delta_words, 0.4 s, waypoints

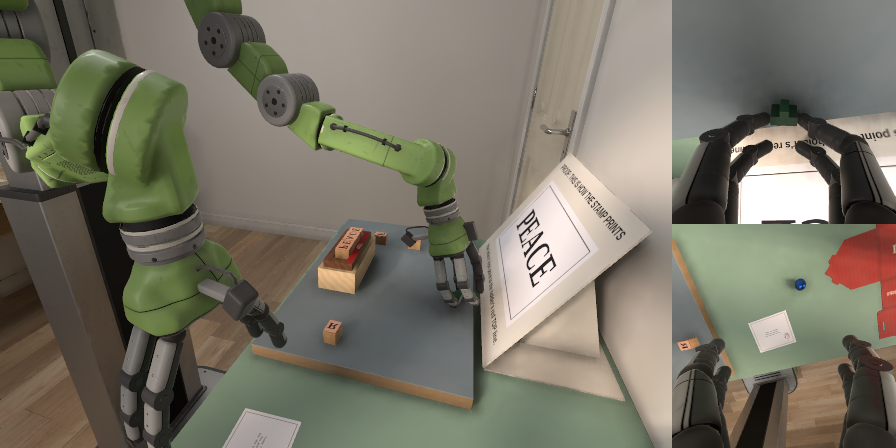R -123 289 275, 10 99 2, -55 8 -83, 126, tips 18 -74 147, 18 74 147, -18 74 147, -18 -74 147. L 240 400 581, 33 92 -20, 52 0 85, 28, tips 19 21 147, 18 -23 147, -18 -21 147, -18 22 147. Base. Camera 1212, 0 40 91, 100 1 0

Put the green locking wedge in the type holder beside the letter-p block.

R right 0t500500500r500500500 L left 1 up 8 close 18t500485494i500521492m500520493r500481493 B500500500
